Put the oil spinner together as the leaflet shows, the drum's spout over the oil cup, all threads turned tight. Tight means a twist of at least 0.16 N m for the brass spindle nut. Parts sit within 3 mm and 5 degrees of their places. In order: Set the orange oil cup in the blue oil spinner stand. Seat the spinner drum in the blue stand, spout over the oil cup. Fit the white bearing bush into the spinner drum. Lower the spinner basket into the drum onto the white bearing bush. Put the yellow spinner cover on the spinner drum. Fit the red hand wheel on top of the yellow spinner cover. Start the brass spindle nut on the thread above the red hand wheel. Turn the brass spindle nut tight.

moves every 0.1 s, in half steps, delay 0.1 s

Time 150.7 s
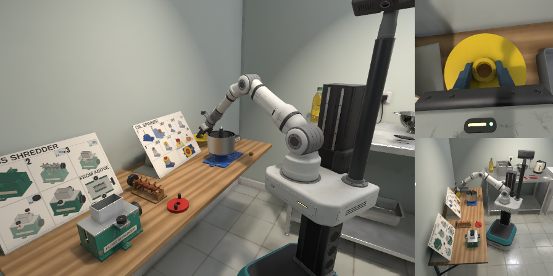C518 R486621624447577537558500582044e554522535

R555414441
R553414440
R548416436
R541418430
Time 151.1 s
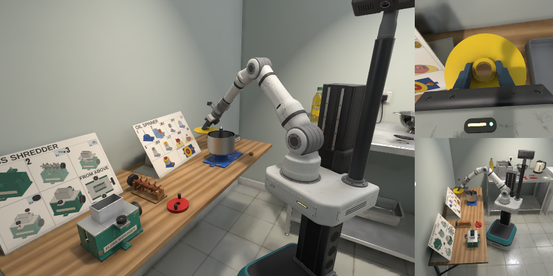C518 R497603613448576537558500581044e563504523

R536420423500498500500
R533426417500496500500
R532432413500494500500
R531436407498494499500
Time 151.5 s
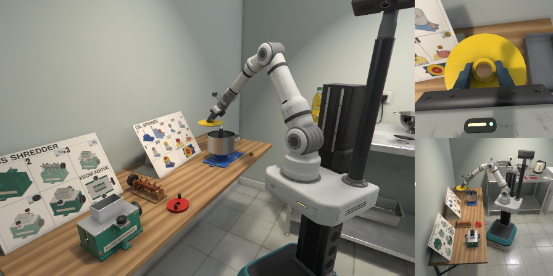C518 R505587597447576537557500582044e572489507

R531442404498494499500
R531458397500494500500
R534476394500492500500
R533498395500490500500
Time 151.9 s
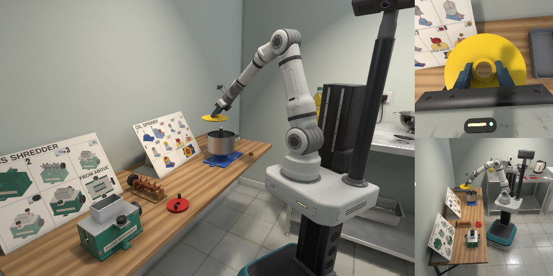C518 R511576578446576535554500584044e581480489

R529514403500490500500
R520522427
R512520453500496500500
R506512479
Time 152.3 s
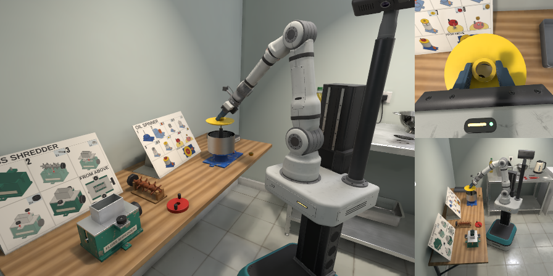C518 R516577559443576532549500587044e588476476

R502504494
hold
hold
R500502500
R501508498500500497500
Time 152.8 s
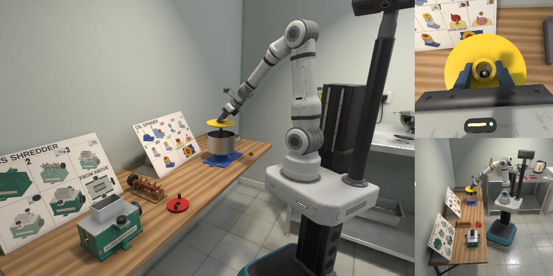C518 R517578556443576532548500587044e589475475

R501516498
R500522497
R501526498
R501528498
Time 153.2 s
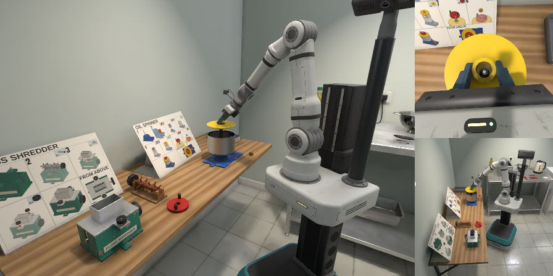C518 R517581556444577532548499587044e588476476

R500528500
R500528500
R500528500
R501530498
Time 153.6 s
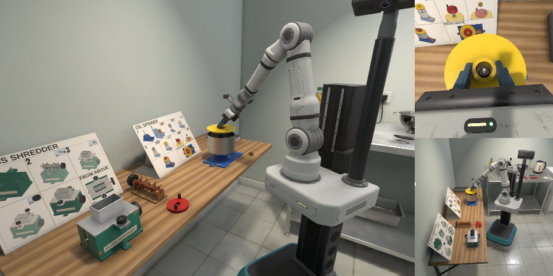C518 R517587556444576532548499587044e585477480

R501532498498500499500
R500530500
R500522500
R500514500
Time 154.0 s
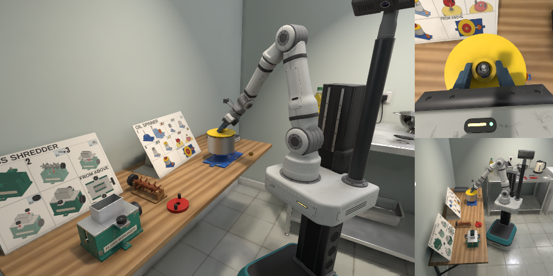C518 R517593556444577532548499587044e583478484

R501506498
hold
hold
R500500500500500500500
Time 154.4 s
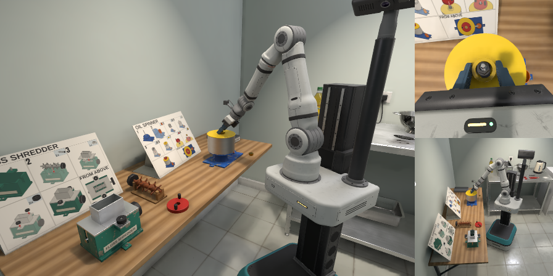C518 R517595556444576532549500587044e582478485

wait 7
R500500500500500500516
hold
hold
hold
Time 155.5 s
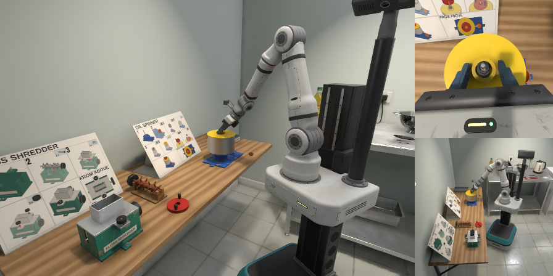C518 R517595556444576531549500587057e582478485

hold
R501492498
R507482495501500498503
R510464485503498500500
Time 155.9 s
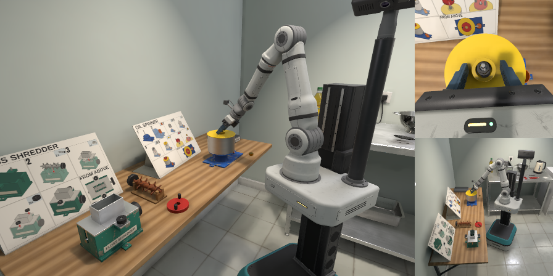C518 R517594556444576531549500587063e582478485

R511446468503496502509
R496454441502490504500
R476480414500484503509
R459508398499478502500
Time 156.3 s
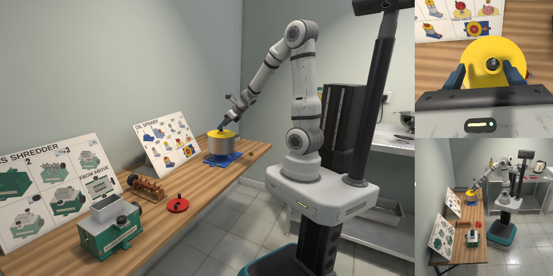C518 R518585547441575530544499590076e588476475

R454518394497476500508
R454522391496474502500
R453524393496472502507
R447528396497472500500
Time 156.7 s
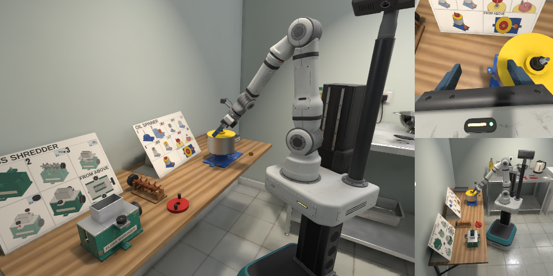C518 R509589525436575519529501596093e589475469

R442530400497472497505
R442532400497470498500
R446534401497470498503
R453536398497470497500
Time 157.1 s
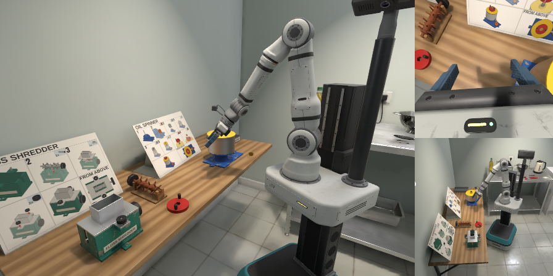C518 R498595505435576505509502600104e584475470

R458538395497472498500
R464538392497472498500
R471540389500472497500
R472542391501472496500
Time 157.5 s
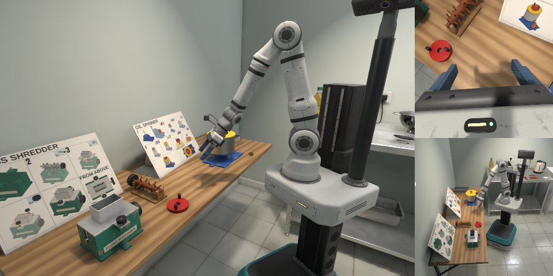C518 R489602484437577491490503599104e574477470

R470546394501472496503
R463546399500474497500
R462548400501474498500
R462546403503476500500
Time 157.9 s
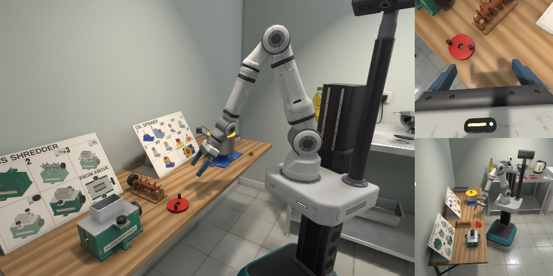C518 R483611462442579481472502596107e562481467

R461544408503478500500
R468536425503482500500
R480524448502486501500
R491512473
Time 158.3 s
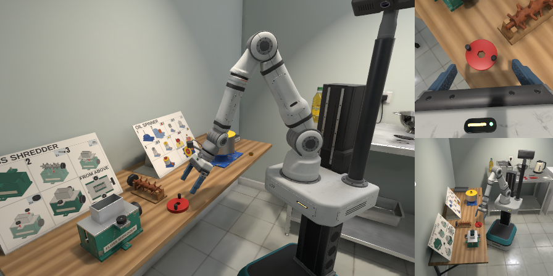C518 R476619445445580476459500591107e549487460

R496504489500498500500
hold
hold
hold
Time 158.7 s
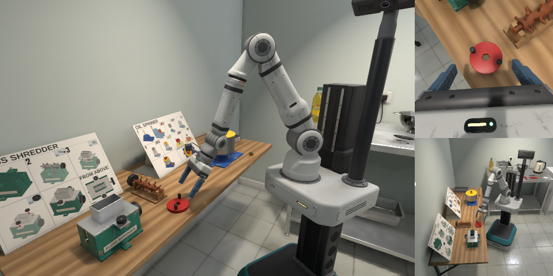C518 R475620443445580475457499590107e546488458

hold
R487508497
R473520492
R460540486497500500500
R456554485
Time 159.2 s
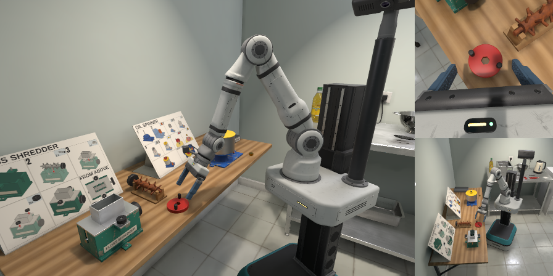C518 R472623442445580474457500590107e543490458

R468558489
R482552493
R495538496
R498524499
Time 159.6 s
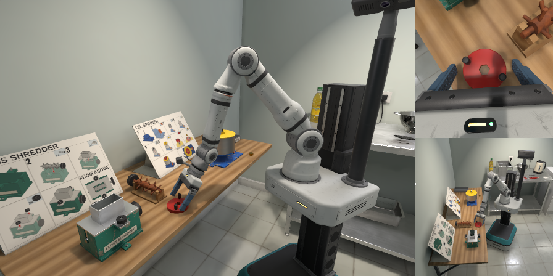C518 R466634440445579474457501590107e532499457

R498510499
hold
hold
R500500500500500500476
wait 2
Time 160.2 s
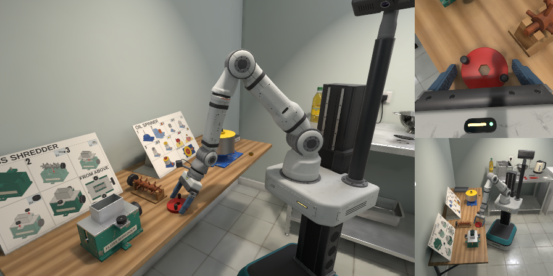C518 R466636440445579474457500590107e529501456

hold
hold
hold
hold
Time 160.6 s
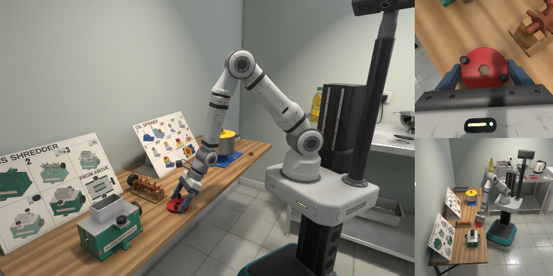C518 R466637440445579474457500590088e529501456

R502500501500500500492
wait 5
R500486500
R500472503
R509448520500502500500
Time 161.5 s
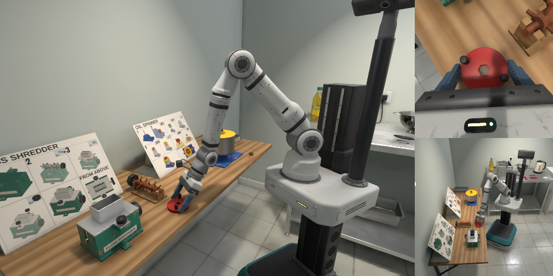C518 R466636440445579474457500590088e529501456

R519432543500504500500
R529426567500506500500
R536430583500506500500
R540436588500506500500
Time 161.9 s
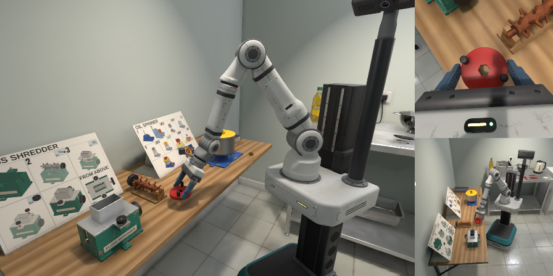C518 R469624447445579475459501591088e541492461

R540436591502506501500
R538436590502508501500
R538436590502508501500
R538434590500508500500
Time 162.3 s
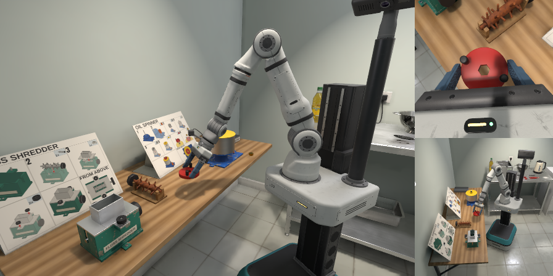C518 R477610465443579477463500593088e557483469

R538434590501506498500
R538436590501506498500
R538436590502506501500
R538436590500508500500
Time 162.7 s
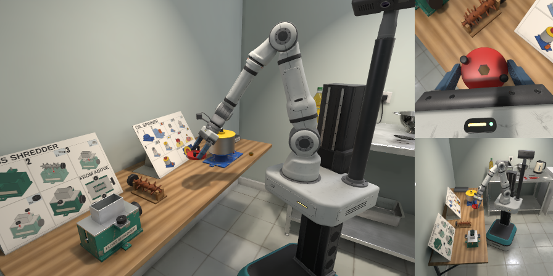C518 R485597483443579480467501595088e573478471

R537436591500508500500
R539440592500508500500
R539446595500506500500
R542454598501508498500
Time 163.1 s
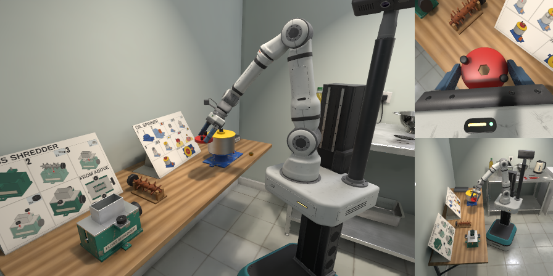C518 R494585502441579483472501596088e584475470

R541462602501508498500
R543474603500508500500
R545484607500508500500
R546496609501510498500
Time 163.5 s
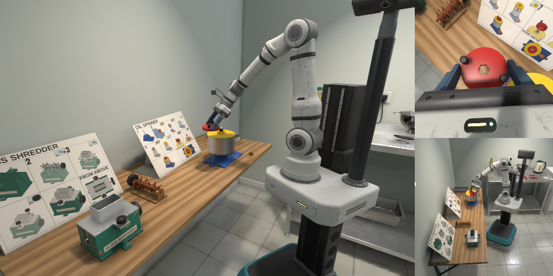C518 R503577522441580486477501597088e587475473

R546506606501510498500
R542514601500510500500
R539518595500510500500
R529516572
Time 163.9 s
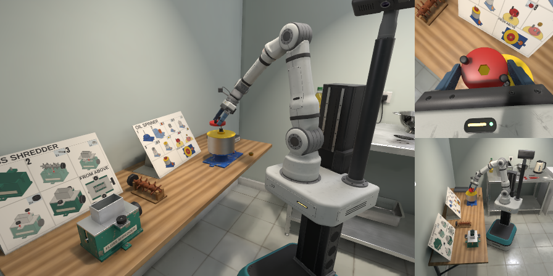C518 R513577544441580490484501599088e585477482

R519512546503504500500
R509506520
hold
hold
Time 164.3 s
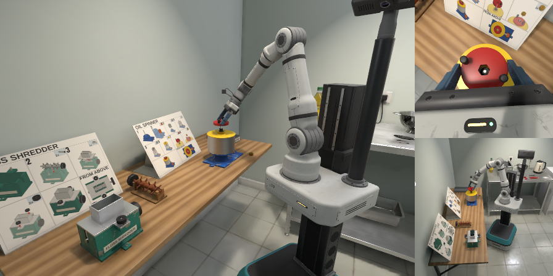C518 R517580555440580492488500599088e584479489

hold
hold
R500504500
R500508500
R500516500498500499500
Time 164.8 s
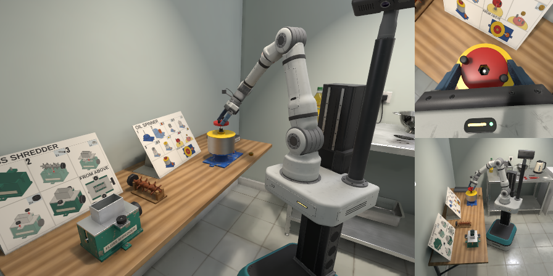C518 R517581555440580493487500599088e584479489

R501522498
R501528498
R500528500
R500526500
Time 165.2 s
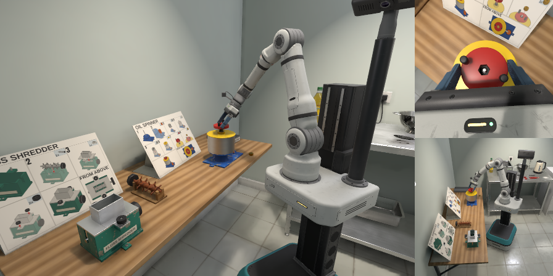C518 R517585554441580492487501599088e583480492

R500526500
R500520500
R500512500
hold
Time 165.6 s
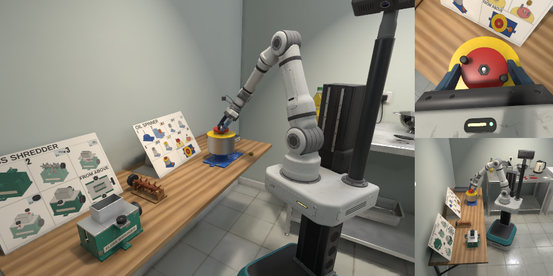C518 R517590555441580492488501599088e581481495

hold
R500502500
hold
R500502500500500500515
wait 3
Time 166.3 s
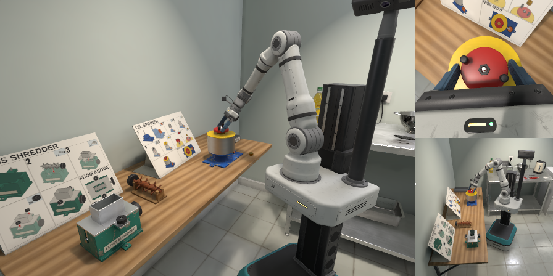C518 R517590555440580492488501599096e581481495

hold
hold
R500498500
R504488501
R512474502501500498496
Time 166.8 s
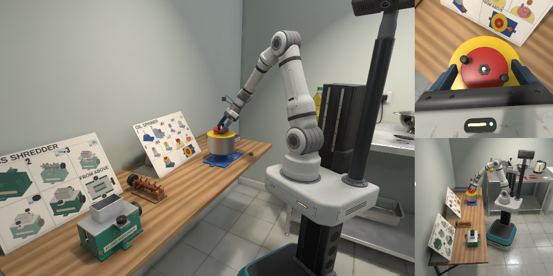C518 R517590555440580492487501599103e581481495

R525456504504500498500
R537450509507496495479
R553478517513492487500
R565516524519486479477
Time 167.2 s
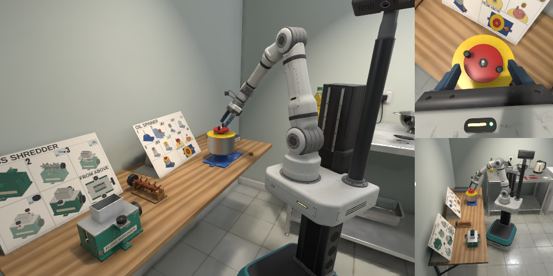C518 R523582556443582494486498599086e585479490

R571544526518482474500
R570554525517480473484
R567560525515478471500
R565564524513476472492
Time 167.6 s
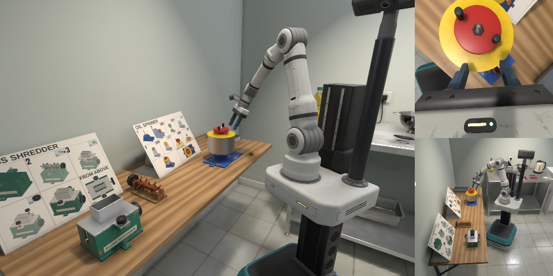C518 R537591561458591498472489595058e586479491

R562564524511476473500
R561564523510474475495
R559564522508472473500
R558564521507472475500
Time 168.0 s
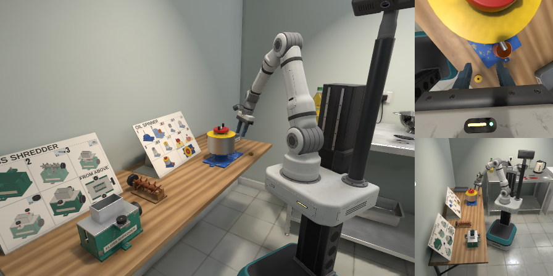C518 R550604565475597499453489588046e585483499

R555566521506472477500
R555566518506470477500
R550564517505470478500
R544558515502472481500
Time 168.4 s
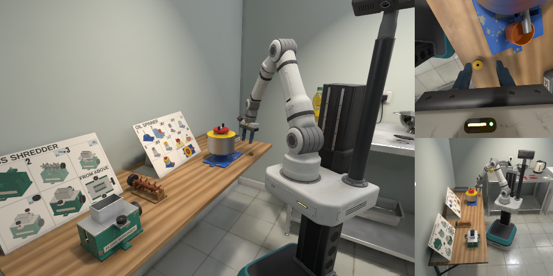C518 R562618569492600500435495575046e583488509

R534544512500480487500
R522528508502486491500
R509512505
hold
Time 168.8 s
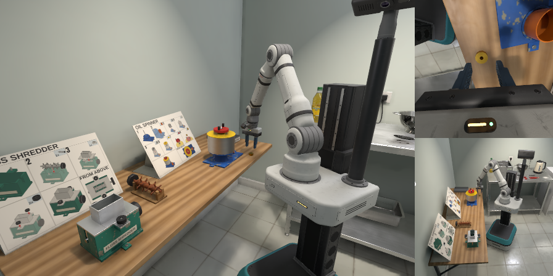C518 R568626572500600500425500566046e582492516

R500500500
hold
R501502498
R502514497
R502530494
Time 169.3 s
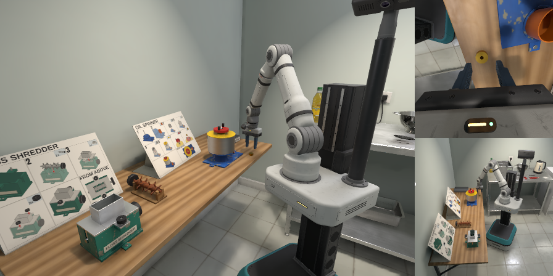C518 R568626571500600501425500566046e582492516

R502546494497498500500
R502554494
R502546497
R500528497
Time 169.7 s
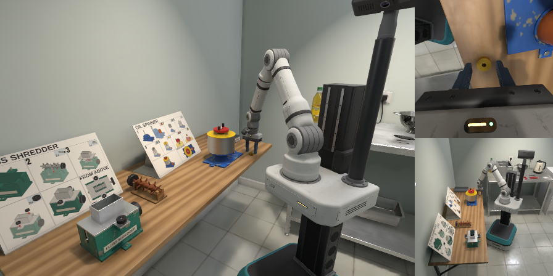C518 R569636570500600499424501565046e581497522

R498510499
hold
hold
R500500500500500500478
hold
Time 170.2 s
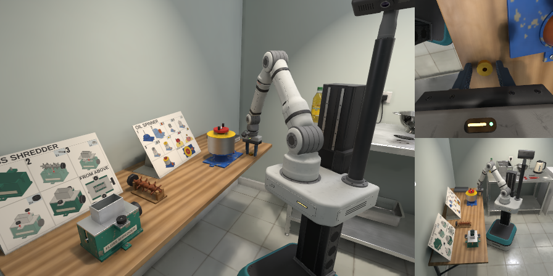C518 R569638570500600499424500565046e580499524

hold
hold
R500498500
hold
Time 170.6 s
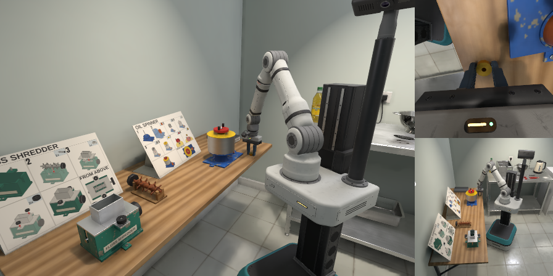C518 R569638570500600499424501565028e580499524

hold
R500500500500500500495
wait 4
R500486500
R498470499
R490444497500494500500
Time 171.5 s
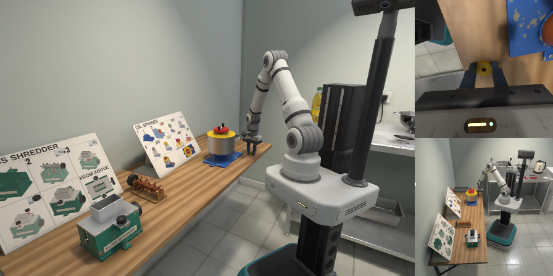C518 R569637570500600499424500565028e580498524

R479422494500486500500
R466404491501476498500
R456398488501468498500
R450398486500464500500
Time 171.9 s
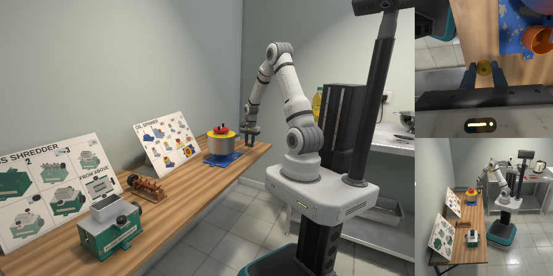C518 R564620569500600500417500556028e581491513

R450398486498462499500
R449398487498462499500
R444402486500462500500
R441408484500462500500
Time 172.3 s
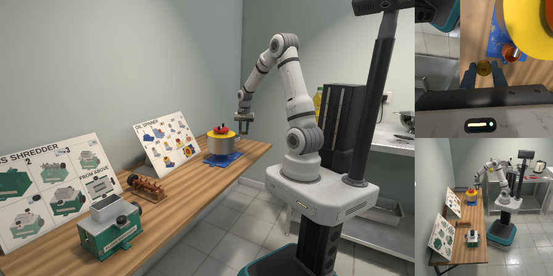C518 R553599566501600500405501532028e581483500

R438416484500462500500
R434428483498462499500
R430442482498462499500
R424460480500460500500
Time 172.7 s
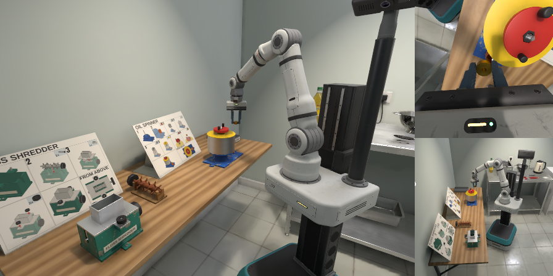C518 R540583563501600500400501505028e581480491

R418476481500460500500
R418492481500462500500
R424504483499466502500
R444510486500474503500
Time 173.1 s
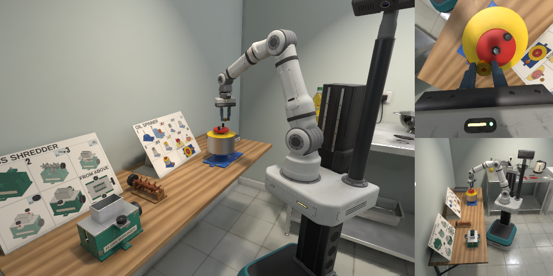C518 R524579559501600500403501478028e575481490

R468510492500484503500
R487506497
R496502499500498500500
hold
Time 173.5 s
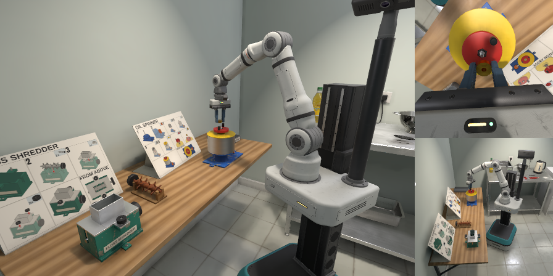C518 R518581558500600500405500468028e572482491

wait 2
R501500498
R502502497
R505504494
R505506491
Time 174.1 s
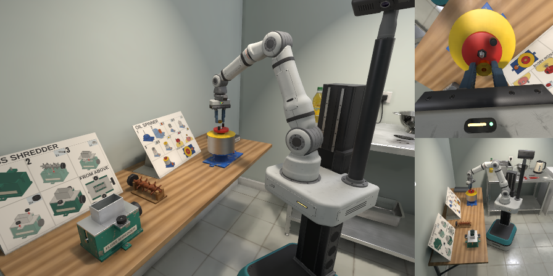C518 R518581557500600500405500468028e572482491

R506506489498500499500
R505506491
R506506492
R505508494
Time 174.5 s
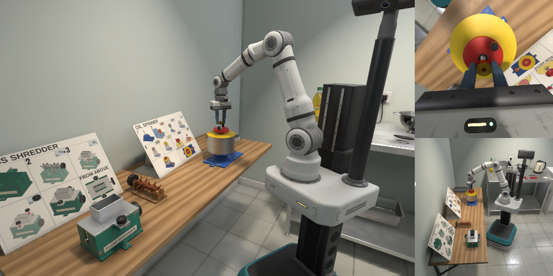C518 R519582556501600500405501468028e572482491

R504510495497500500500
R502510497
R501512498
R500510497
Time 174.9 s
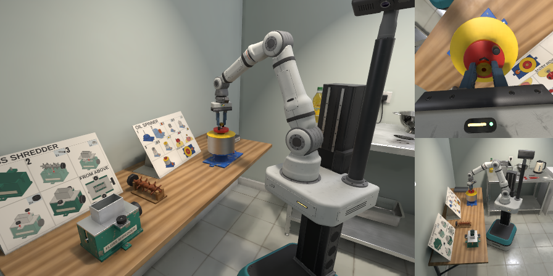C518 R520584555501600498405500468028e572482491

R500510500
R500508500
R500506500
hold
